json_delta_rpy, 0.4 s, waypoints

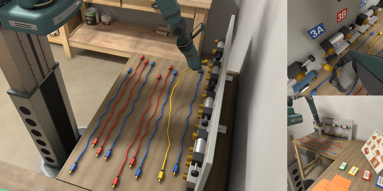R 667 185 177, 25 68 -69, 37 -73 -58, 0, tips 18 37 106, 19 54 108, 6 45 62. Base. Camera 694 -741 874, -21 67 -71, 95 30 0

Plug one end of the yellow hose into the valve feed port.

{"arm": {"position": {"x": -19.0, "y": -14.4, "z": -42.8}, "rotation": {"roll": 3.7, "pitch": 6.4, "yaw": -13.7}, "thumb": {"thumb_x": 1.5, "thumb_y": 11.9, "thumb_z": -6.8}, "index": {"index_x": 2.5, "index_y": -12.2, "index_z": -7.3}, "middle": {"middle_x": 0.0, "middle_y": 0.3, "middle_z": 0.1}}}
